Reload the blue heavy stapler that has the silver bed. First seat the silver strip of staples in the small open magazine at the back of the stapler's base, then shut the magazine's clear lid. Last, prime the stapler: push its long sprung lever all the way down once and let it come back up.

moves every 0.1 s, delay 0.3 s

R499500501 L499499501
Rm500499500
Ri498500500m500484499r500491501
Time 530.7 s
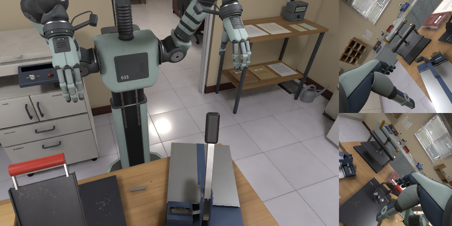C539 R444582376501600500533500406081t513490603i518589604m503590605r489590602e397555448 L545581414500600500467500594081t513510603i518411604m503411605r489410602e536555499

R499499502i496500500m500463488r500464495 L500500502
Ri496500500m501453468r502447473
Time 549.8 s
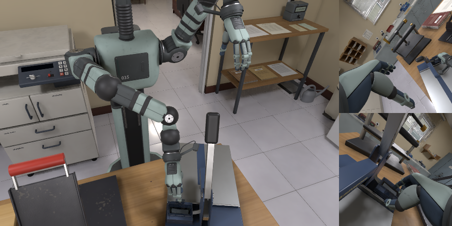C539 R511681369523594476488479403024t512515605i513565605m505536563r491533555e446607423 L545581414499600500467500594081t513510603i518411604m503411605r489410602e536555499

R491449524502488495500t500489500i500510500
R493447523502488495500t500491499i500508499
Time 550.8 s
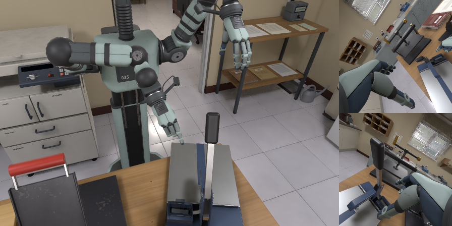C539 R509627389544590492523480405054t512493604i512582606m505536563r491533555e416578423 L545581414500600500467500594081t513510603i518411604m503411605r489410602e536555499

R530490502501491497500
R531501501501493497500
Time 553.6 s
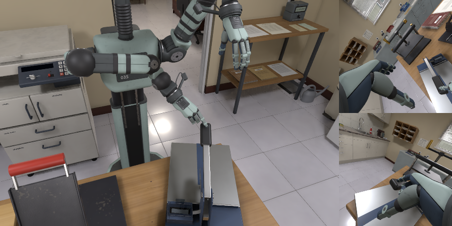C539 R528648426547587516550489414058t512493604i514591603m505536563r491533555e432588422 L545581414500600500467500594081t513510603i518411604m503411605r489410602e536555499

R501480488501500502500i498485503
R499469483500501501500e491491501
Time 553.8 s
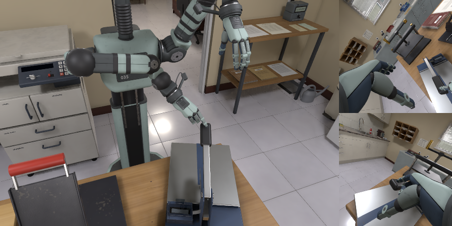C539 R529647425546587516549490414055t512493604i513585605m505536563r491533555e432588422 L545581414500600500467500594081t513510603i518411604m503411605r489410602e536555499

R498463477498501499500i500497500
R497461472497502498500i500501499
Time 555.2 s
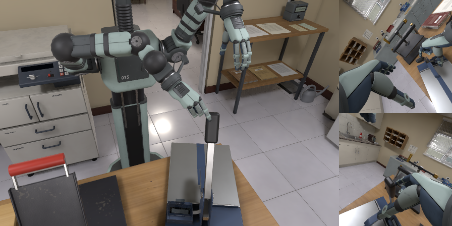C539 R522613391550586506544481412052t512493604i513577607m505536563r491533555e419577424 L545581414499600500467500594081t513510603i518411604m503411605r489410602e536555499

R459493509501500500500i499509498
R462495509i499507498
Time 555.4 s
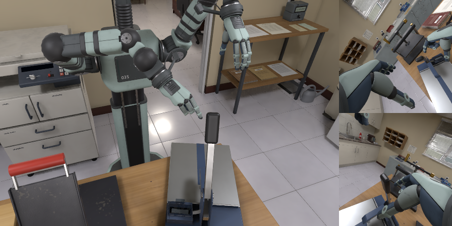C539 R514610392550586506544480412051t512493604i513575607m505536563r491533555e411577423 L545581414500600500467500594081t513510603i518411604m503411605r489410602e536555499

R470497508i500503499
R478497506
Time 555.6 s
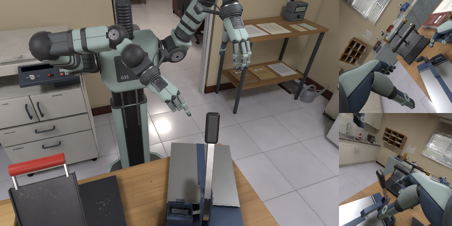C539 R503608394550586506544481412054t512493604i512583606m505536563r491533555e403576424 L545581414500600500467500594081t513510603i518411604m503411605r489410602e536555499

R488498504
hold
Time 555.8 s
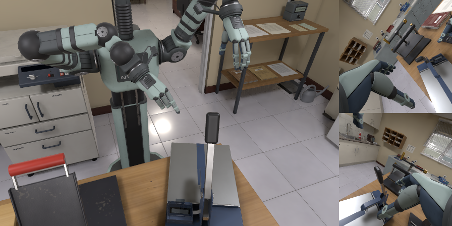C539 R499608395551586506544481412054t512493604i512582606m505536563r491533555e396576424 L545581414500600500467500594081t513510603i518411604m503411605r489410602e536555499

hold
hold
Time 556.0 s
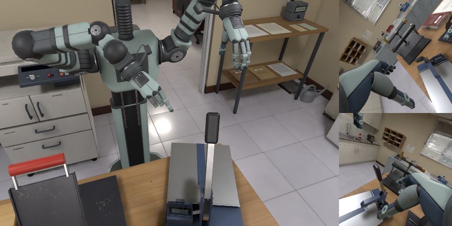C539 R496608396550586506544481412054t512493604i512583606m505536563r491533555e394576425 L545581414500600500467500594081t513510603i518411604m503411605r489410602e536555499

hold
hold
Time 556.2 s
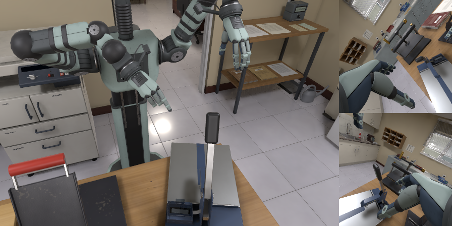C539 R496608396550586506544481412054t512493604i512583606m505536563r491533555e394576425 L545581414500600500467500594081t513510603i518411604m503411605r489410602e536555499

hold
hold
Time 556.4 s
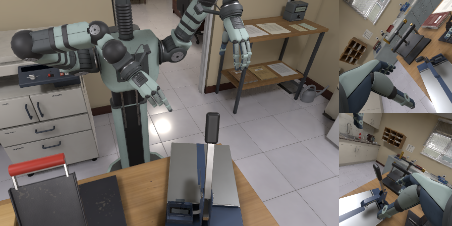C539 R496608396550586506544481412054t512493604i512583606m505536563r491533555e394576425 L545581414500600500467500594081t513510603i518411604m503411605r489410602e536555499

hold
hold
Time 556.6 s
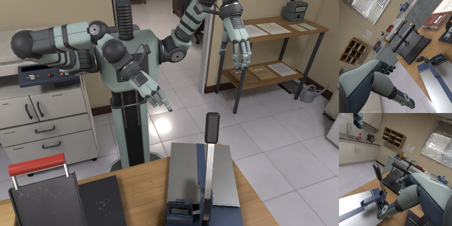C539 R496608396550586506544481412054t512493604i512583606m505536563r491533555e394576425 L545581414500600500467500594081t513510603i518411604m503411605r489410602e536555499

hold
hold
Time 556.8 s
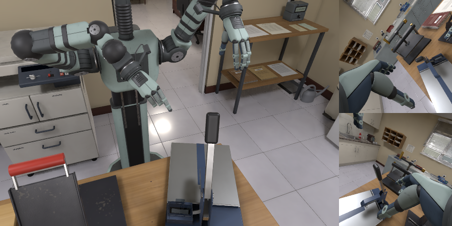C539 R496608396550586506544481412054t512493604i512583606m505536563r491533555e394576425 L545581414500600500467500594081t513510603i518411604m503411605r489410602e536555499

hold
hold
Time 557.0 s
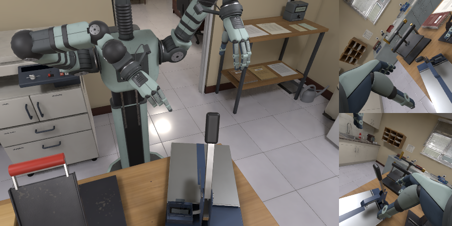C539 R496608396550586506544481412054t512493604i512583606m505536563r491533555e394576425 L545581414500600500467500594081t513510603i518411604m503411605r489410602e536555499

done
